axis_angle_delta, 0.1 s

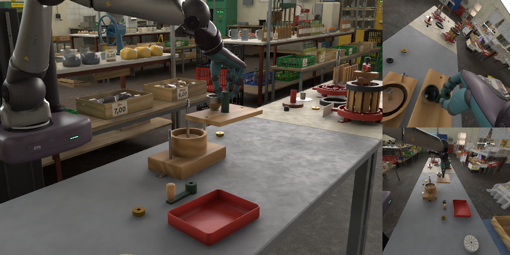R 552 313 230, -1 -1 -100, 27 96 -1, 12, tips 15 33 124, 23 58 125, 7 61 125, -10 42 56, -22 41 51. Base. Camera 1155 -554 446, -62 74 -28, 77 64 -1

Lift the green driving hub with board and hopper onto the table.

position: 3.7 0.3 -5.3; rotation: 0.19 -0.51 -0.84 1.1; gripper: 0.0; thumb: 0.2 1.8 -0.6; index: -0.2 -1.0 -0.4; middle: -0.1 -0.9 -0.4; ring: 0.0 -0.1 0.0; little: 0.0 0.0 0.0
base: 0.0 0.0 0.0
